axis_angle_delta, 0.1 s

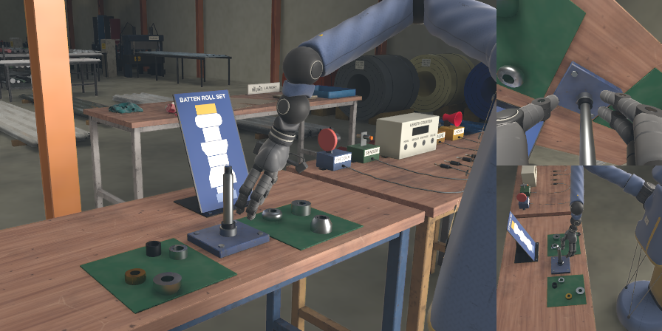R 704 -168 101, 35 10 -93, -28 96 0, 69, tips 0 -47 176, 15 45 178, -15 44 178. Base. Camera -11 777 508, 59 -76 -25, -79 -61 1

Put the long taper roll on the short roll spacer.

position: -4.2 -3.0 -0.8; rotation: 0.13 0.33 -0.93 3.9; gripper: 7.1; thumb: 0.0 -0.1 0.0; index: 0.0 0.1 0.0; middle: 0.0 0.1 0.0
base: 0.0 0.0 0.0
